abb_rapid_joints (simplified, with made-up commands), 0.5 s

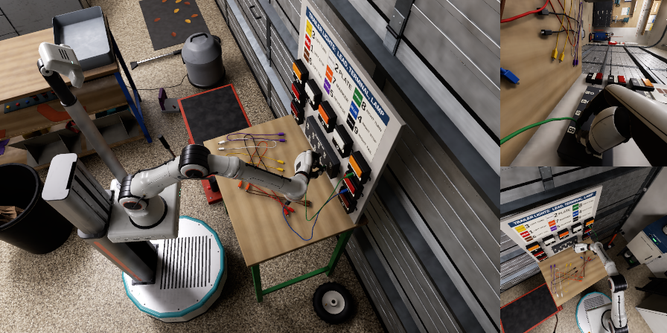R joints 3 46 80 -82 -64 12, 842 155 146, 79 27 -56, -33 95 0, 0, tips 20 53 175, 30 78 179, 9 64 89, -15 62 79, -32 60 72. Torso joints 578. Base. Camera 557 -707 1564, -2 53 -85, 100 -5 -5
MoveAbsJ [3.3,46.3,80.2,-81.6,-64.2,11.8], v10, fine, tool0;
g_MoveTo 0.0;
Set_thumb [20.1,52.8,175.4];
Set_index [30.4,78.2,178.6];
Set_middle [9.3,64.4,89.1];
Set_ring [-14.5,61.7,78.8];
Set_little [-31.6,59.9,71.6];
Set_torso [578.1];
Set_base [0.0,0.0,0.0];

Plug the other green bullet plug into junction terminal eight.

MoveAbsJ [3.3,45.8,81.3,-80.9,-64.1,10.5], v10, fine, tool0;
g_MoveTo 0.1;
Set_thumb [24.0,77.7,166.4];
Set_index [27.8,51.8,166.8];
Set_middle [9.3,64.4,89.2];
Set_ring [-14.7,61.2,79.3];
Set_little [-31.0,59.7,71.9];
Set_base [0.4,0.2,0.0];
